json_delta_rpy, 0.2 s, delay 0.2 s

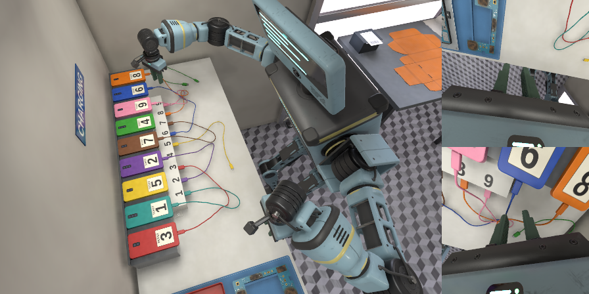R 584 -475 980, 1 1 -100, 59 -80 0, 27. L 370 342 1092, 1 2 -100, -2 -100 -2, 23. Base. Camera 566 494 1857, -15 -51 -85, -96 29 0

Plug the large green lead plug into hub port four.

{"right": {"position": {"x": -19.4, "y": -7.7, "z": -5.9}, "rotation": {"roll": -0.7, "pitch": -0.5, "yaw": 16.6}}}
